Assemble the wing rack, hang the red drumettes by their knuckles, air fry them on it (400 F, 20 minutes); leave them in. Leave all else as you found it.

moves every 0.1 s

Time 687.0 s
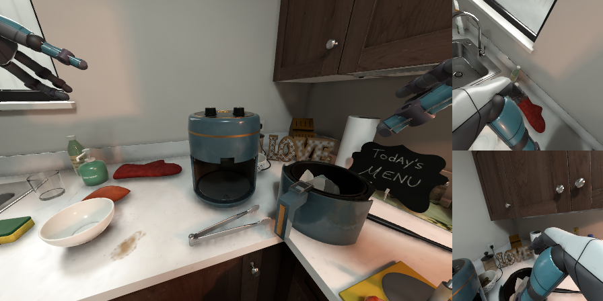C520 R567507306470567568576473559119t521486652i530630654m506630655e638480167 L404493353558558556581462456119t521513652i530370654m506370654e327517244 E518521

hold
E491503
E470511
E438522
E403534
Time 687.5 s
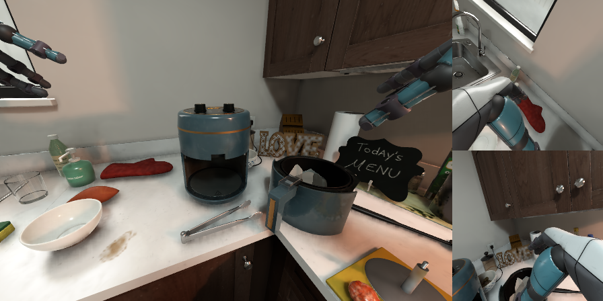C522 R559506312464567566570473566119t521486652i530630654m506630655e643479179 L393492344553558561585462463119t521513652i530370654m506370654e326516229 E513523

E373545
E353552
E346554
E352552
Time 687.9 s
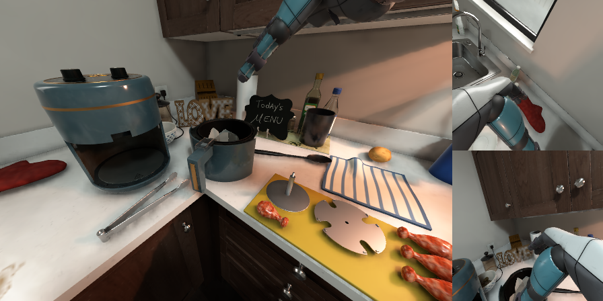C533 R505501332435567537526473593119t521486652i530630654m506630655e646474262 L346488273513558580591462513119t521513652i530370654m506370654e350512140 E482534

E370546
E400536
E437522
hold
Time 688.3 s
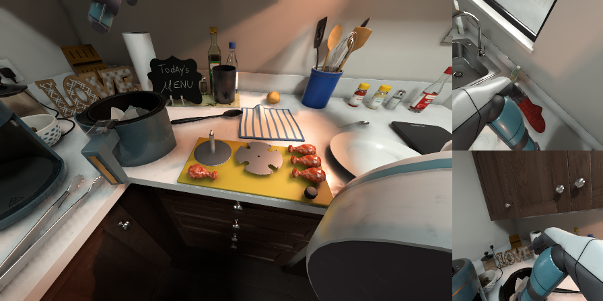C543 R456498325425567504481473594119t521486652i530630654m506630655e613470327 L342484200475558577576462553119t521513652i530370654m506370654e406508083 E455543

hold
hold
hold
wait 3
R500498500 L500498500
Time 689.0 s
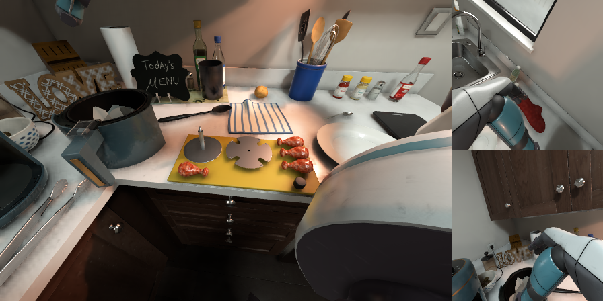C544 R452497323425567501476473593119t521486652i530630654m506630655e609470332 L343484193472558576573462556119t521513652i530370654m506370654e412507079 E452544

R501493500e502491496 L501493499e501493499
R501487499e503483493 L501487499e502488499
R501482499e503477492 L501482499e502482498
R501480499e502475492 L500480499e503478499
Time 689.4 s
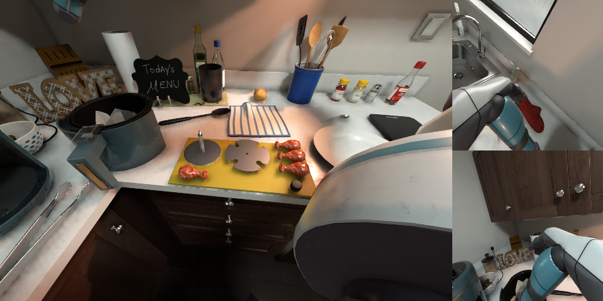C544 R451497324425567501476473593119t521486652i530630654m506630655e609470331 L343483194472558576573462556119t521513652i530370654m506370654e412508080 E452544

R500474500e503473492 L500475500e504473499
R500472500e503473491 L500472500e505471499
R500475500e502475493 L501474500e504474499
R501478500e502476494 L501477500501500501500e503477498
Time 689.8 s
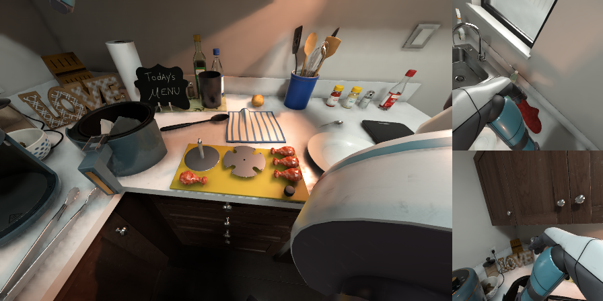C544 R450495325425567500476473593119t521486652i530630654m506630655e608467329 L341481195472558576573462556119t521513652i530370654m506370654e412505081 E452544

R500478500501500501500e502476495 L500479500e502478498
R500477500e502475494 L500478500e502477499
R500478500e502475495 L500479500e502477499
R501478500e502475495 L500477500e502476499
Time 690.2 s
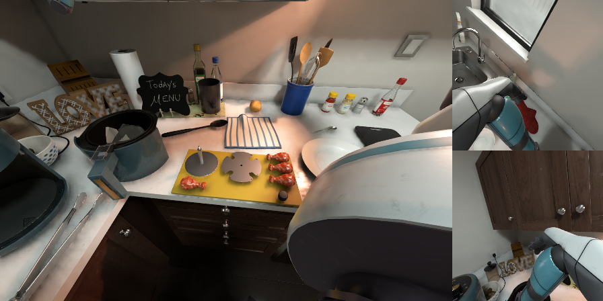C544 R448495327425566501477472593119t521486652i530630654m506630655e607467328 L340481196472557577574462556119t521513652i530370654m506370654e411505082 E452544

R500476500e502474494 L500476499e503474499
R500476499e501474494 L501476499e503475499
R500477499e502474494 L501478499e503476498
R501479499e502475495 L501479500e502477498
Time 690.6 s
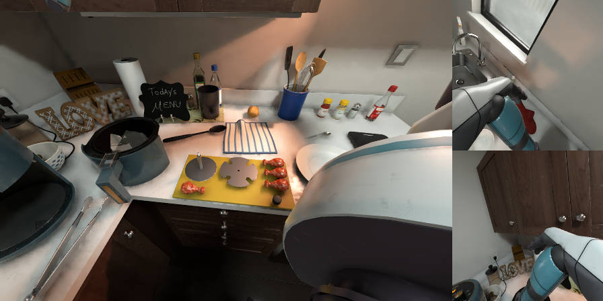C544 R447495328425566501476472593119t521486652i530630654m506630655e606466327 L338481198472557577574462556119t521513652i530370654m506370654e411504083 E452544

R501477500e502474494 L500477500e503475498
R501478500e502473494 L500477500e503475498
R501476500e502472493 L501476499e504473497
R501478499e501472494 L501478499e504475497
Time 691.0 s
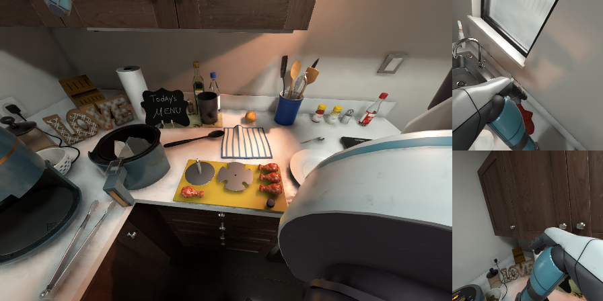C544 R444495330425566501477472593119t521486652i530630654m506630655e604465327 L336482200471557577574462556119t521513652i530370654m506370654e409504085 E452544

R500477499e501471494 L501478499e504474497
R500478500e501471494 L500479500e504474497
R500476500501500501500e502470492 L500477500e506472496
R501478500e502470492 L500478500500500501500e506472496
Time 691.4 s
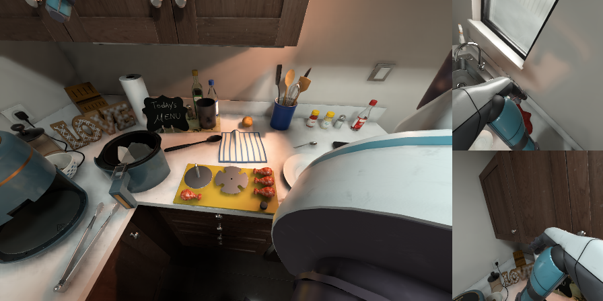C544 R441497333424566501477471593119t521486652i530630654m506630655e601464328 L332484203472557577574462556119t521513652i530370654m506370654e408503087 E452544

R501478500e501469492 L501477499e506471496
R501478500e500468491 L501478499e507469496
R500479500e500467491 L499479500e508466496
R499483501499500499500e498467491 L498483501500500499500e508466496
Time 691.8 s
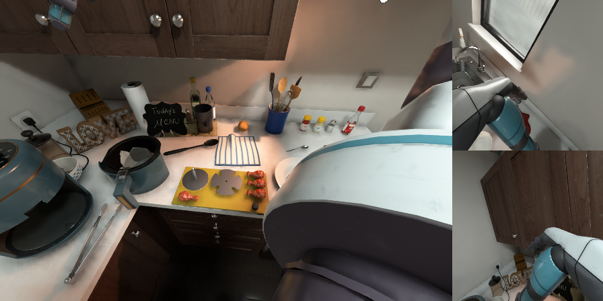C544 R435500338424565501477471593119t521486652i530630654m506630655e596463329 L327486208471557577574462556119t521513652i530370654m506370654e405502091 E452544

R498489502e496469493 L498488502e507468496
R497495503e495478496 L497495503e505477498
R497501503499500499500 L496501504499500499500e501488501
R497505503 L497504503e498497503
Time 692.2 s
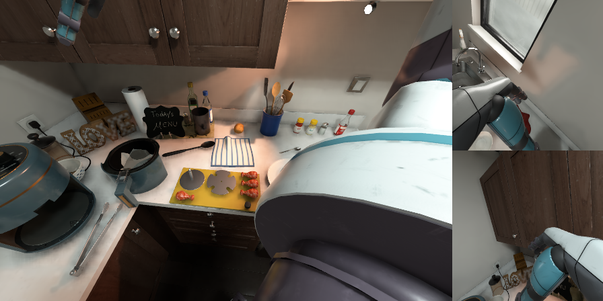C544 R429506344426567500476473593119t521486652i530630654m506630655e589460332 L320492214472559576573461556119t521514652i530370654m506370654e402498094 E452544

Le499501501
L501494499
L502497498
hold
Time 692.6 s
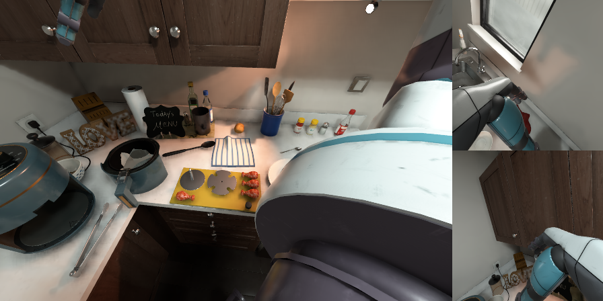C544 R429505344426567500476473593119t521486652i530630654m506630655e589460332 L321492214472559576573461556119t521514652i530370654m506370654e402498094 E452544

B499501499
B497504494
B493510484
B489517473
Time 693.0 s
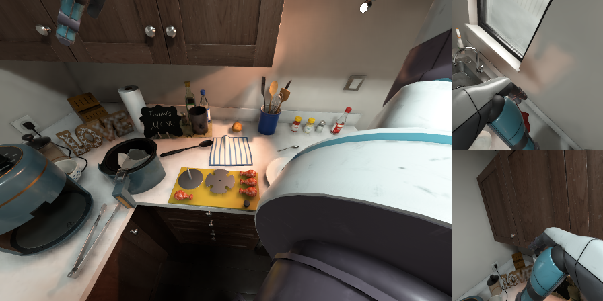C544 R429506344426567500476473593119t521486652i530630654m506630655e588460332 L321492214472559576573462556119t521514652i530370654m506370654e403498093 E452544

B484523463
B481529455
B478533449
B476537444
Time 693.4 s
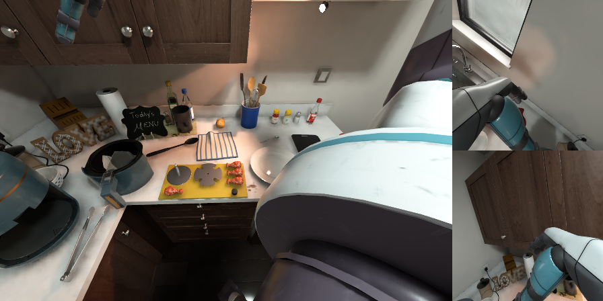C544 R429505344425567500476473593119t521486652i530630654m506630655e587460336 L321491214472559576573462556119t521514652i530370654m506370654e404498095 E452544

B475539440
B475540438
B475539438
B476537441
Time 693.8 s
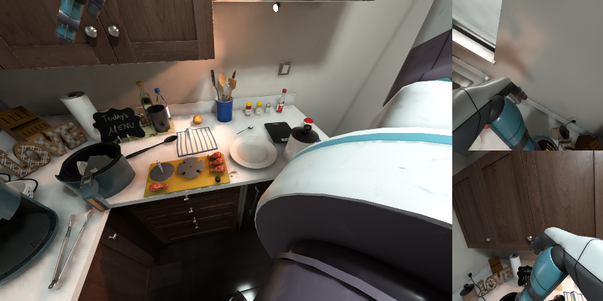C544 R429505344425567500476473593119t521486652i530630654m506630655e587460336 L321492214472559576573462556119t521514652i530370654m506370654e405498095 E452544

B478535446
B480531452
B483526459
B487520468
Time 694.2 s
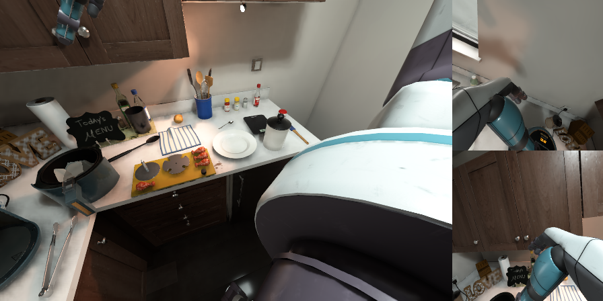C544 R429505344425567500476473593119t521486652i530630654m506630655e588460335 L321492214472558576573461556119t521514652i530370654m506370654e404498095 E452544

B491513479
B495506489
hold
hold
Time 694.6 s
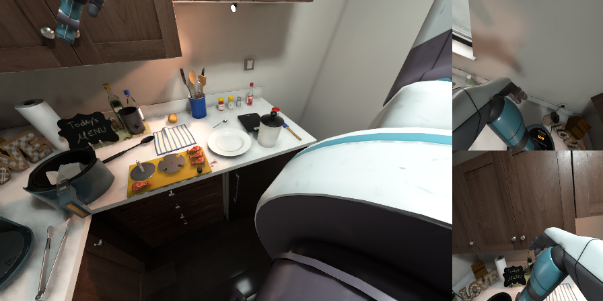C544 R429505344425567500476473593119t521486652i530630654m506630655e589460332 L321491214472558576573461556119t521514652i530370654m506370654e402498095 E452544

hold
hold
hold
hold
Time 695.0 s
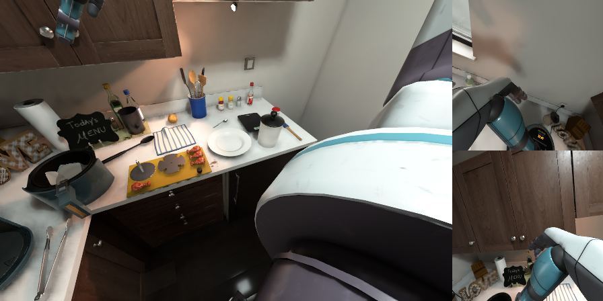C544 R429505344426567500476473593119t521486652i530630654m506630655e589460332 L321491214472558576573462556119t521514652i530370654m506370654e402498094 E452544

hold
R501500501
hold
hold
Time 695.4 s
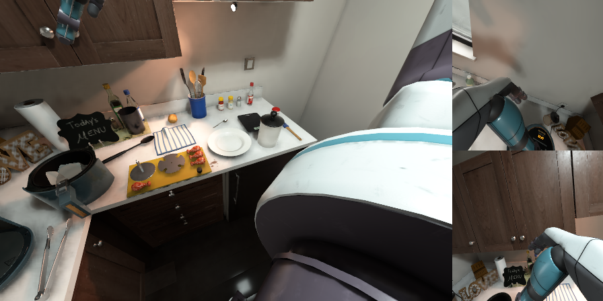C544 R430505344426567500476473593119t521486652i530630654m506630655e589460332 L321491214472558576573462556119t521514652i530370654m506370654e402498094 E452544

E504500
E522497
E553491
E589485
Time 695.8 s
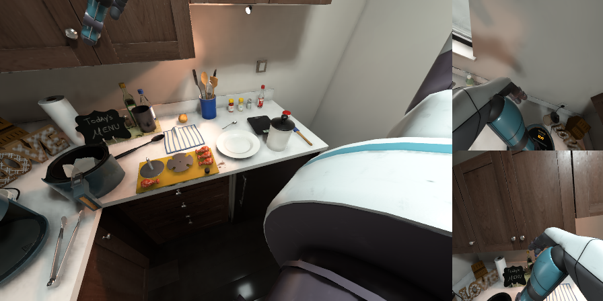C543 R442505350426567508486473595119t521486652i530630654m506630655e600461321 L320492233480558579579461548119t521514652i530370654m506370654e388499105 E458543

E618480
E633478
E631478
E612481
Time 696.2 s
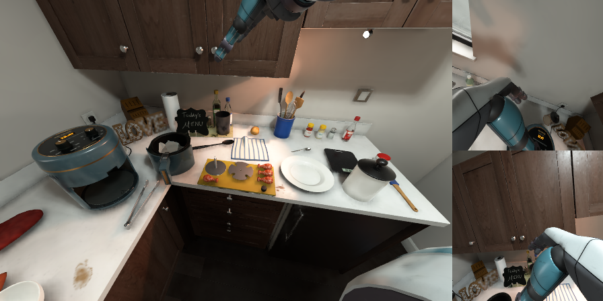C538 R511507361440567544535473589119t521486652i530630654m506630655e633463257 L346494319522558578592462503119t521514652i530370654m506370654e342501175 E488538

E579487
hold
hold
hold
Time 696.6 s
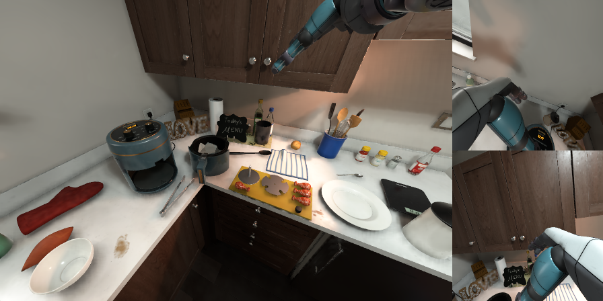C536 R538508355450567556553473580119t521486652i530630654m506630655e636463229 L369495349538558572591462483119t521514652i530370654m506370654e334501209 E500536

hold
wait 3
R499501500
R498504500498499502500
R495510499495498505500
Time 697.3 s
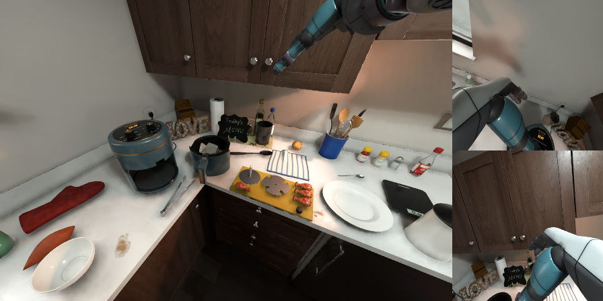C536 R538509355450567555553474580119t521486652i530630654m506630655e637463229 L369495349538558572591462483119t521514652i530370654m506370654e334501209 E500536

R492516497492497509500e504505505
R488521495489496513500e505507507
R484524494487495518500e507509509
R480525492484495522500e509512512
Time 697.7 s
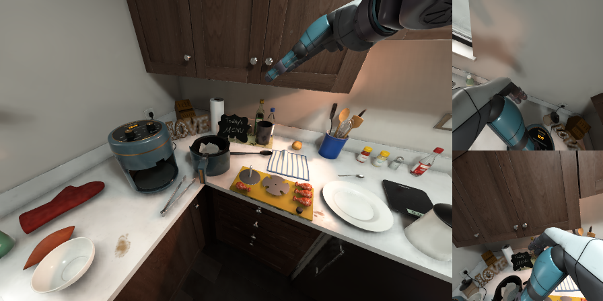C536 R533516353436564543552494585119t521486652i530630654m506630655e639466231 L369495349538558572591461483119t521514652i530370654m506370654e334501209 E500536

R477524490482495525500e510514513
R476522489480495529500e512517515
R476518489479496533500e513520515
R478511490478497536500e514521514
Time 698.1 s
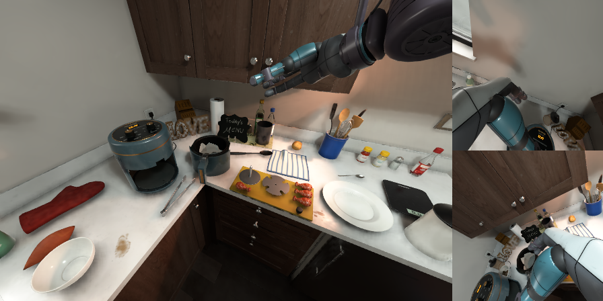C536 R522524348413542524541536584119t521486652i530630654m506630655e643472237 L369494349538558572591462483119t521514652i530370654m506370654e334501209 E500536

R481506493477499538500e513523516
R486498498478502541500e515525514
R493494505478504542500e515527515
R502492512478507543500
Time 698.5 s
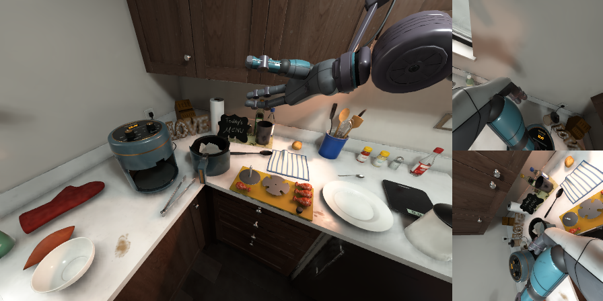C536 R515523346402496520510574566119t521486652i530630654m506630654e648481243 L369495349538558572591462483119t521514652i530370654m506370654e334501209 E500536

R512490519478510542500
R521493524479512541500e515530511
R530497528480514540500e513530510
R537503531481516537500e512528508
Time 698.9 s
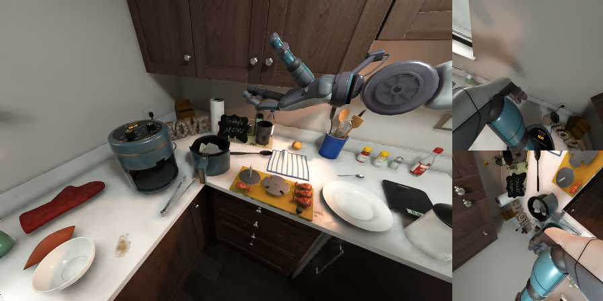C536 R524518356423452542472585544119t521486652i530630654m506630654e654492247 L369495349538558572591462483119t521514652i530370654m506370654e334501209 E500536

R541510531482518534500e510523506
R543514530484518530500e508520505
R543520526485518526500e507518504
R542521522487517523500e506517503
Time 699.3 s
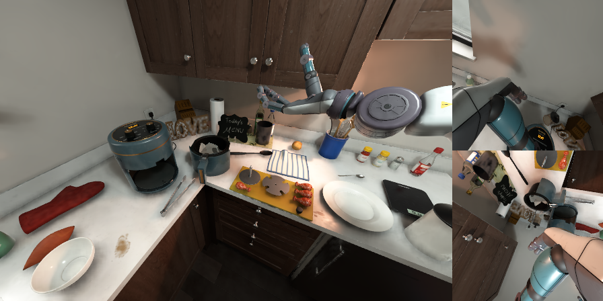C536 R542522369461440569446576536119t521486652i530630654m506630654e657501249 L369495349538558572591461483119t521514652i530370654m506370654e334501209 E500536

R538522517488515519500e506513500
R533522513490513515500e503509501
R525518509492511511500e503508501
R517513506495508508500e501504502
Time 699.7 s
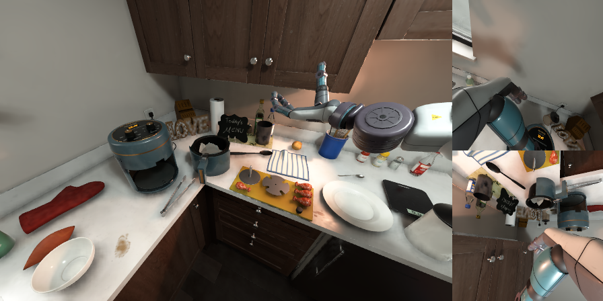C536 R557531375488445582436568537119t521486652i530630654m506630654e659507249 L369495349538558572591461483119t521514652i530370654m506370654e334501209 E500536

R509507503497504505500e500502501
hold
R501500500
hold
